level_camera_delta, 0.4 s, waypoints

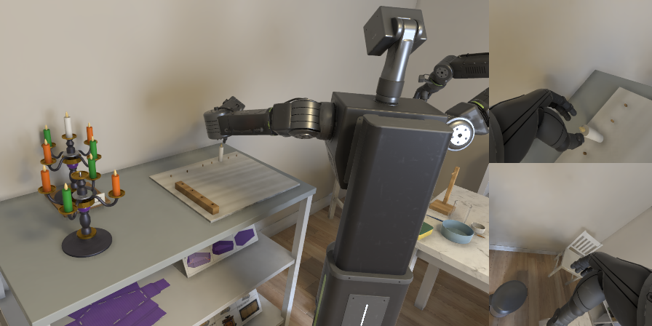R 714 360 1424, 0 100 0, 1 0 100, 81, tips 13 -10 103, 18 89 104, 3 90 105, -11 90 102, -24 88 86. L -49 606 1560, 0 100 1, 56 1 -83, 30, tips 12 -18 105, 20 -60 106, 5 -61 105, -8 -34 55, -18 -33 50. Base. Camera 1543, 4 42 91, 100 -9 0

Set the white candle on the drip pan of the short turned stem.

R500500500500500500500 L500547500499500501489t500494500i500507500m500505500r500500499l500500500
